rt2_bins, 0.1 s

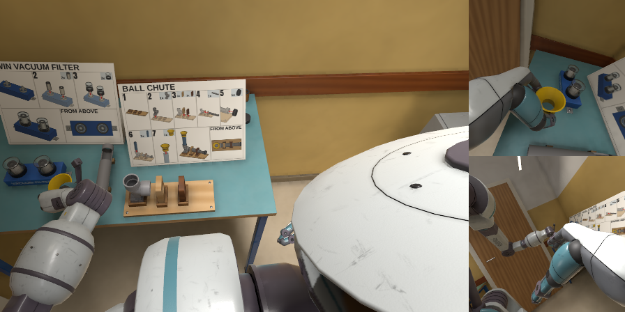R 187 -75 1005, -52 79 -32, 70 61 38, 119, tips 21 -14 152, 30 130 154, 6 130 154. L 526 595 875, 68 11 -72, 28 -95 13, 26, tips 23 -27 153, 22 -91 154, 9 -56 79. Base. Camera -41 171 1803, 57 -11 -81, -12 -99 5

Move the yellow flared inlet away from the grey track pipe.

0 128 128 128 128 128 128 0 128 128 128 128 128 128 128 128 128 125 132 119 135 129 119 233 128 128 128 128 128 128 128 128 128 128 128 128
